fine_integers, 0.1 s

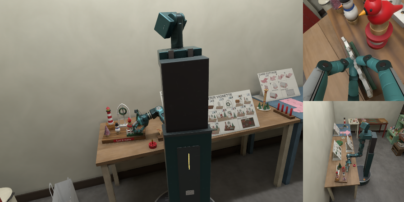R 309 311 82, 10 67 -73, 52 -66 -54, 4, tips 0 -9 151, 12 7 152, -6 4 151. Base. Camera -922 156 783, 93 0 -36, -4 -99 -10
30948,31110,8193,-23481,-6182,-3712,356,0,-872,15073,1246,719,15201,-619,357,15115,0,0,0

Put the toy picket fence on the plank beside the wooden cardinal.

30942,31125,8109,-23481,-6187,-3722,253,0,-927,15127,1308,726,15255,-668,407,15162,-7,0,1
